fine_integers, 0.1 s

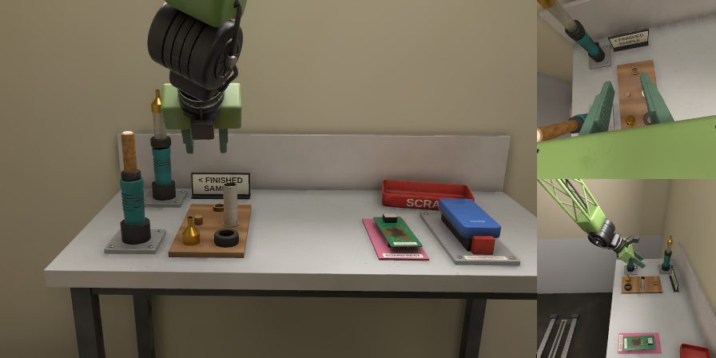R 900 -38 146, 62 -34 -71, -48 -88 0, 43. Camera 179 312 340, 80 -52 -30, -55 -84 0
89990,-3822,14627,26571,-6767,10934,4280

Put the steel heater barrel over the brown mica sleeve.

89394,-6818,11829,26553,-6777,10929,4280
